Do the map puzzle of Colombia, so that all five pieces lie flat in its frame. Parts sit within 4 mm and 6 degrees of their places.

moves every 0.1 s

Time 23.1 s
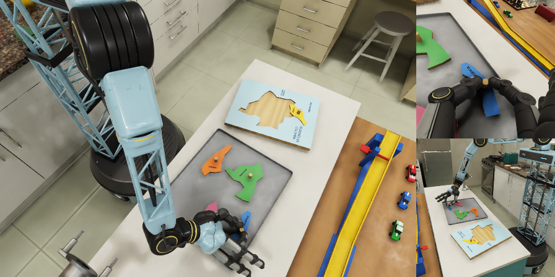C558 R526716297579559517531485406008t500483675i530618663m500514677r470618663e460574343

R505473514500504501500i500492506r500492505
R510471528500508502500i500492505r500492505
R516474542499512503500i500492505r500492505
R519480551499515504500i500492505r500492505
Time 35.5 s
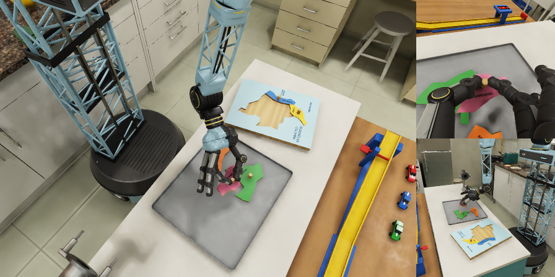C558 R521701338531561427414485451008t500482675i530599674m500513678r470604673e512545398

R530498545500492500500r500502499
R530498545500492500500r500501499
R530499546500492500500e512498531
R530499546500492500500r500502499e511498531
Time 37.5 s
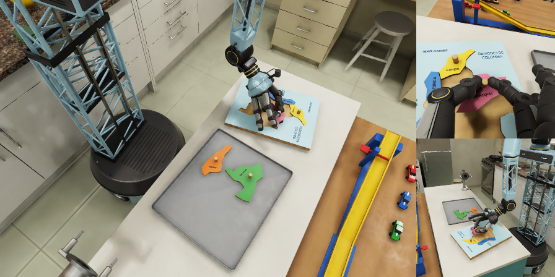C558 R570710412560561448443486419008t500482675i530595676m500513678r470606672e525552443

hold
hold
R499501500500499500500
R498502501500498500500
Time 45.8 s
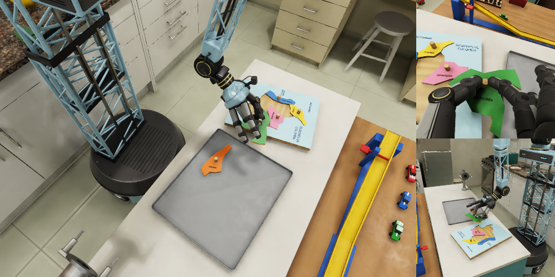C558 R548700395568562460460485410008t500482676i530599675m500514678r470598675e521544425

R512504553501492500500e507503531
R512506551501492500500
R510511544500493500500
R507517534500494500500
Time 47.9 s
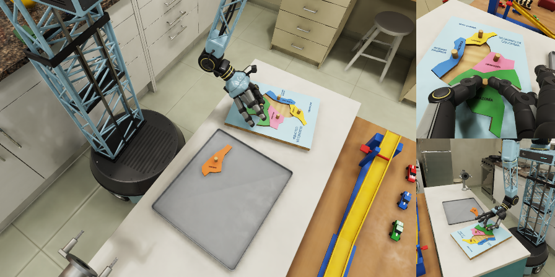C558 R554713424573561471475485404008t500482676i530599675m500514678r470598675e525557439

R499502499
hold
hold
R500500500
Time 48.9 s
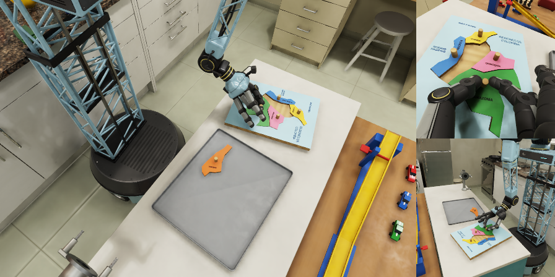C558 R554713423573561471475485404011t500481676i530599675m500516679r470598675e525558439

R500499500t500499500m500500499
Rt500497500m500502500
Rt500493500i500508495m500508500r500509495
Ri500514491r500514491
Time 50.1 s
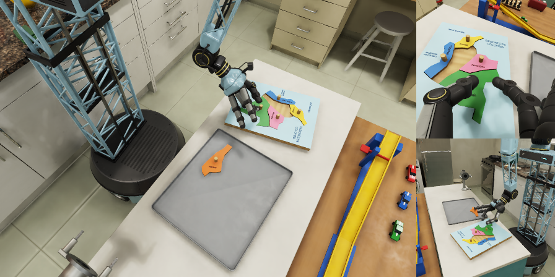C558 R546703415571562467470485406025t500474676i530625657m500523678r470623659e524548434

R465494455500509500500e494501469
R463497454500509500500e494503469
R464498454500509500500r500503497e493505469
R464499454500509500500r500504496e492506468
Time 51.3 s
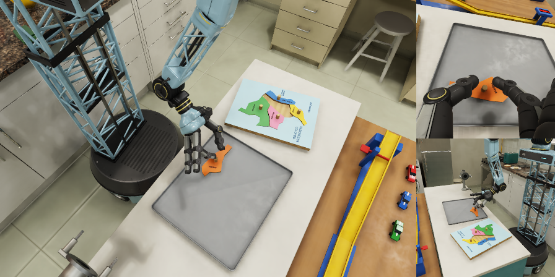C558 R507707364557562446441486421025t500475676i530625657m500523678r470622659e513558398

R498511498
R500504500
R500500500500501500500
hold
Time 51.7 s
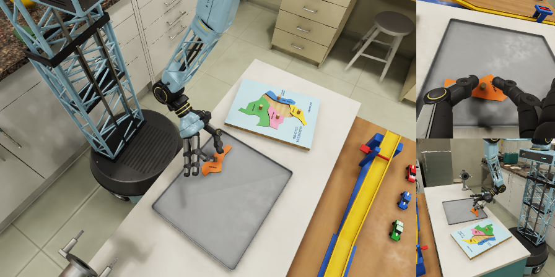C558 R506710363557562445440485421025t500475676i530625657m500523678r470622659e513561397

hold
R501504500
R501509499
R500512499
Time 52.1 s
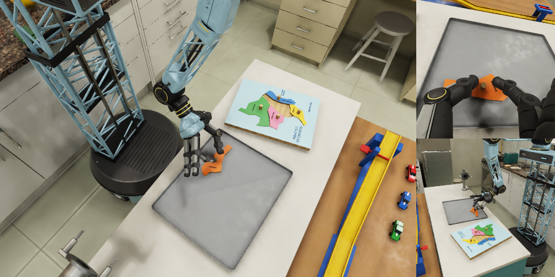C558 R507712363557562445440485421025t500475676i530625657m500523678r470622659e513563397

R499512500
R500510500
R501508500t500503500m500498500r500503497
R500505500t500506500m500494500
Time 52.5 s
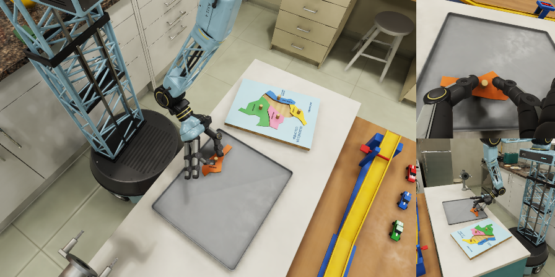C558 R507716363557562445440485421024t500475676i530625657m500523678r470622659e513567396

hold
R500501500t500506500m500494500r500503497
Rt500506500m500494500
R500500500t500506500m500494500
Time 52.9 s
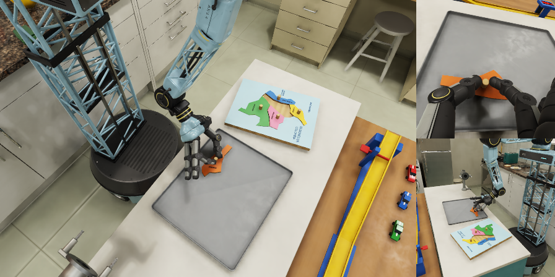C558 R507717363557562445440485421011t500482676i530625657m500516679r470621660e513568396

Rt500502499m500496498
Rt500506497i500497502m500489495r500501499
Rt500510495i500493506m500483492r500497502
R500499500t500511495i500493506m500482492r500494505
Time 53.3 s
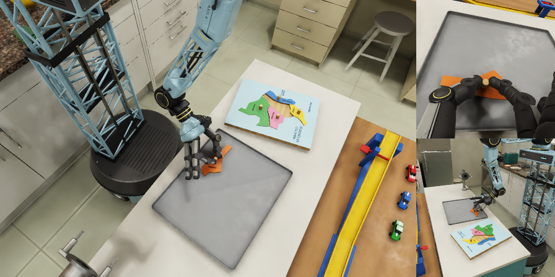C558 R506717363557562445440485421009t500483676i530621660m500515678r470618663e513568396

R500491501t500512495i500492506m500482492r500493505e503491503
R501482502500499500500i500492506r500495503
R507474507500495501500i500492506r500496503
R514471512500491501500i500492505r500493504
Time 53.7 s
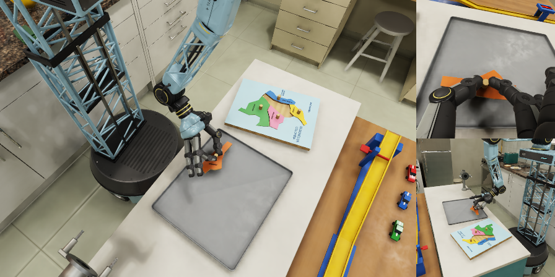C558 R508710364558562447442485420008t500483676i530612667m500515678r470610668e513561398

R523474520501487501500i500492505e507470519
R528481526501483502500i500493504r500496502
R532488529501481502500i500493504r500495502
R532491528501481502500i500494503r500495503
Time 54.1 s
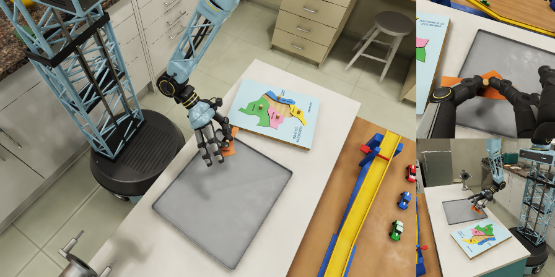C558 R517703373565564459458485410008t500483676i530604672m500515678r470604672e516551406

R532493528501481503500i500495502r500494503e505484520
R532494529501481503500i500496502r500495502e506485523
R533496530501481502500i500496502r500497501e505488520
R532497529501481502500i500496502r500497501e504489518
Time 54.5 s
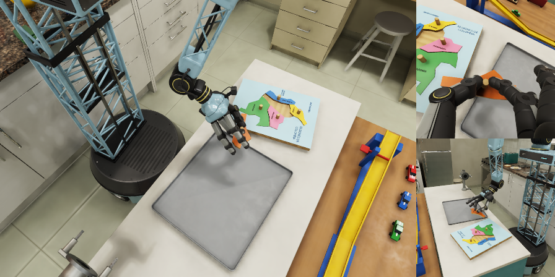C558 R532700387572567480487485402008t500483676i530597675m500515678r470596676e518545414

R532498528500481501500e503492515
R532498528500481500500e503494514
R532500529500480500500e503499513
R532501528501480499500e503499510
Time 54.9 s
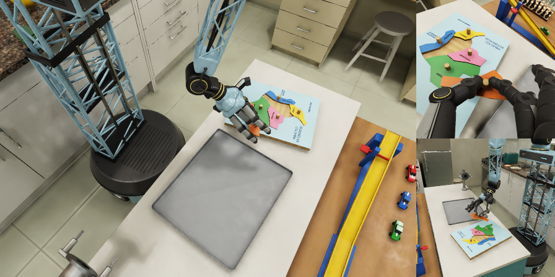C558 R545700399574568500514485402008t500483676i530595677m500515678r470595676e520542421

R532502527501481499500e503502510
R531503528501481498500
R532503528501481498500
R532504528501481498500e503508507
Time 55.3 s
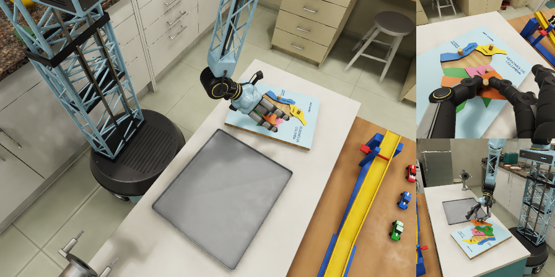C558 R558701411572566521540485409008t500483676i530595677m500515678r470595676e521544424

R532505527501481498500e504512509
R531508527501481498500e504514508
R528512524501484499500e504519506
R522515519501487499500e503520503
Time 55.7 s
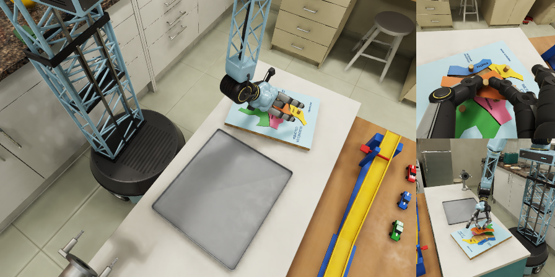C558 R571704422566564540561485422008t500483676i530595677m500515678r470595676e523549428

R513517512501492499500e503522503
R505517505e502519501
R501510501e501511500
R500504500500500500500e500503499
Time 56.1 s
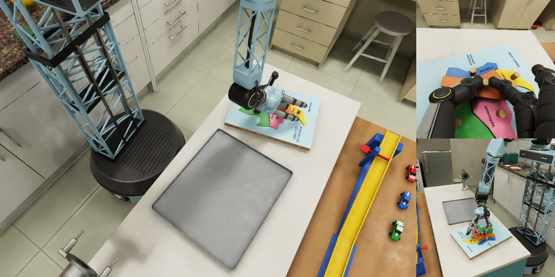C558 R574711426563563545567485427008t500483676i530595677m500515678r470595676e523556428

hold
R500499500
hold
R500501500500500499500
R500503500501500499500
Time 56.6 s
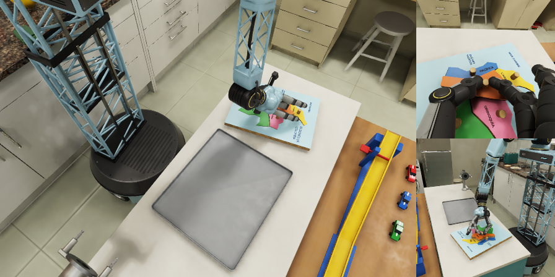C558 R574711426563563545567485427008t500483676i530595677m500515678r470595676e523557428

R500503500501500499500
R500503500
R500503500
R500504500
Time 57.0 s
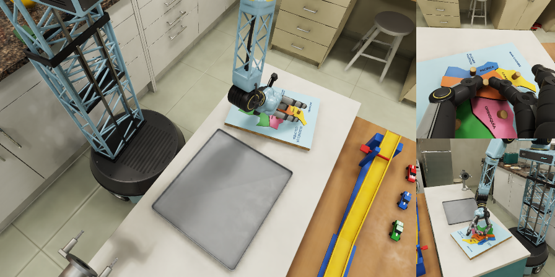C558 R574712426564562546567485427008t500483676i530595677m500515678r470595676e523559427

R500504500
R499503500
R500502500
R500502500
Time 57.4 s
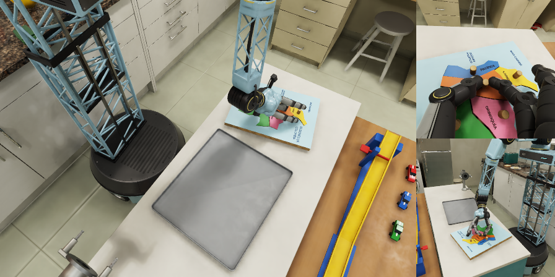C558 R574713426564562546567485427008t500483676i530595677m500515678r470595676e523560427

R500502500
hold
hold
Rt500508497m500486495
R499499499t500503499m500495498
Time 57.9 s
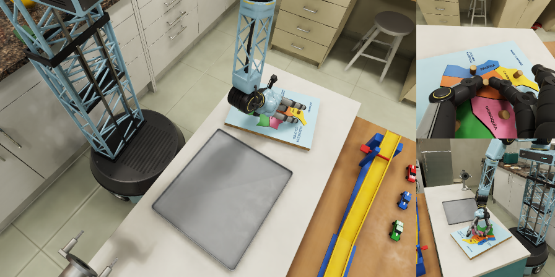C558 R574714426564562546567485427008t500483676i530595677m500515678r470595676e523560427

Rt500499500m500501500
hold
Rt500499500
Rt500499500m500500499
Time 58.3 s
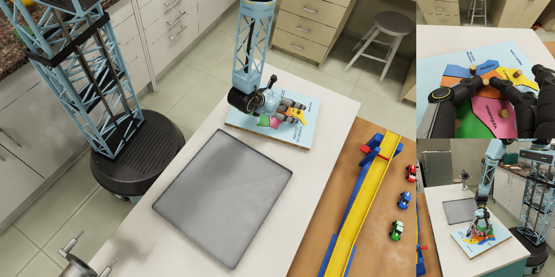C558 R574714426564562546567485427012t500481676i530595677m500517678r470595676e523560426

Rt500497500m500502500
Rt500493500i500510495m500507500r500510495
Ri500517491r500517491
Rt500496500i500521487m500504500r500517490
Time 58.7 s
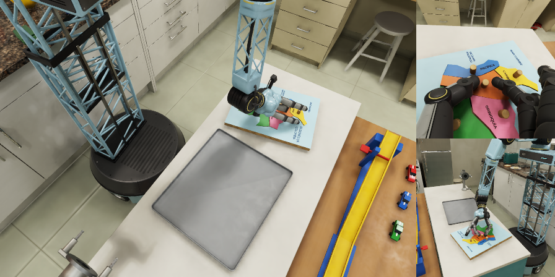C558 R574714426564562546567485427023t500476676i530607671m500523678r470607670e523560426

R500498500i500518487r500516489
R500492500i500513490r500514490
R500482500i500508493r500511492
R499469500i500505496
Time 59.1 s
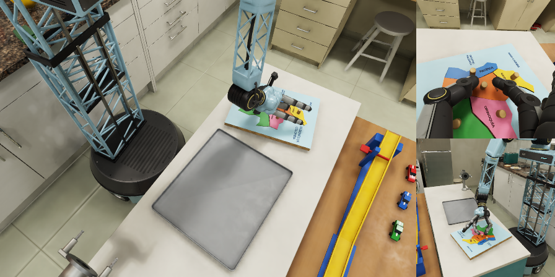C558 R574710426564562546567485427025t500475676i530622659m500523678r470623659e523557427

R498459500t500498500m500501500r500502498e497461506
R493454501500501500500t500495500m500505500e496456510
R486454503500502500500t500492500m500508500r500502498
R474460505500503500500t500490500m500510500r500504497
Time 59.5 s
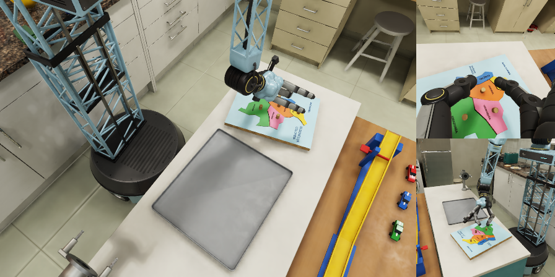C558 R570691426565562544565485425035t500470676i530625657m500529678r470622659e521540430

R465468505501503500500t500488500m500511500
R462478506501503500500t500488500m500512500r500502498e494477502
R465485506501504500500t500488500m500512500e496485503
R472492506t500488500m500511500
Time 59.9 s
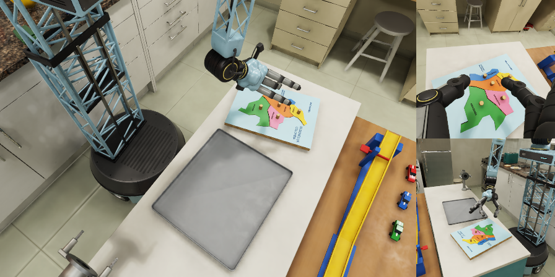C558 R555682429567562540560485422063t500456676i530625657m500543678r470625657e519528431

R481496503500502500500
R490499500
R497500500
hold
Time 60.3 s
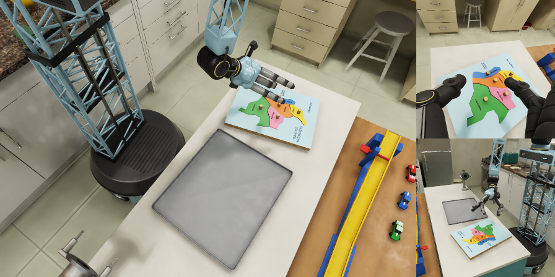C558 R552681429568562539560485421074t500450676i530625657m500548678r470625657e518527431

hold
hold
hold
hold
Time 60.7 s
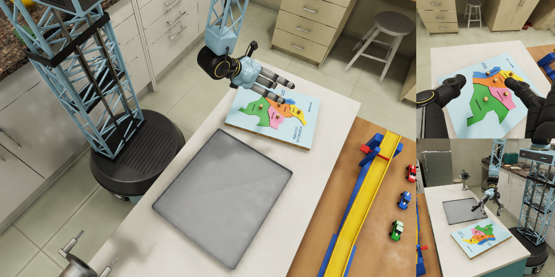C558 R552681429568562540560485421074t500450676i530625657m500548678r470625657e518527430

hold
hold
hold
hold
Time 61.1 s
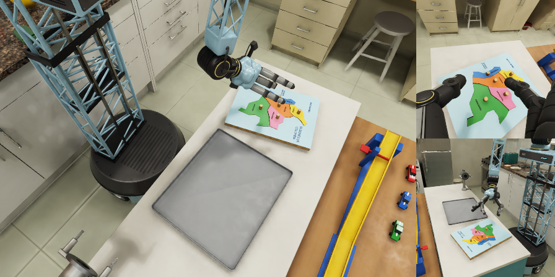C558 R552681429568562540560485421075t500450676i530625657m500548678r470625657e518527430

done
